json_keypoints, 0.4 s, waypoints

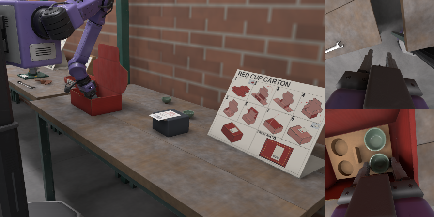R 343 -78 37, 37 -8 -93, -21 -98 0, 64. L 305 425 142, 14 -1 -99, -60 -80 -8, 40. Base. Camera -601 -1311 509, 73 61 -31, 64 -77 2
{"right": {"points": [298.8, -68.9, 148.0, 351.8, -37.2, 37.0, 334.4, -119.0, 36.8]}, "left": {"points": [288.7, 426.0, 261.1, 287.1, 401.1, 139.9, 323.1, 448.8, 144.4]}, "base": [0.0, 0.0, 0.000]}

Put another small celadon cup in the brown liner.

{"right": {"points": [298.3, -75.0, 224.3, 351.1, -43.8, 113.1, 333.8, -124.9, 113.0]}, "left": {"points": [289.5, 425.6, 261.1, 287.8, 400.8, 140.0, 323.7, 448.4, 144.5]}}
